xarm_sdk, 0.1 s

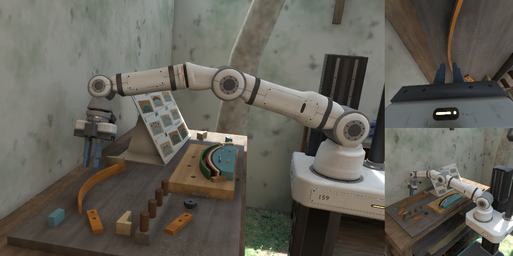R 360 -715 97, 35 4 -94, -10 100 0, 17. Base. Camera 1165 -223 457, -94 -23 -25, -26 96 7
arm.set_servo_cartesian([360.3, -715.2, 96.9, 179.8, 20.5, -174.6])
arm.set_gripper_position(133)
base.move(0.0, 0.0, 0.0)

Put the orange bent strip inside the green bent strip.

arm.set_servo_cartesian([359.6, -716.2, 92.9, 180.2, 20.6, -174.6])
base.move(0.2, 0.0, 0.0)
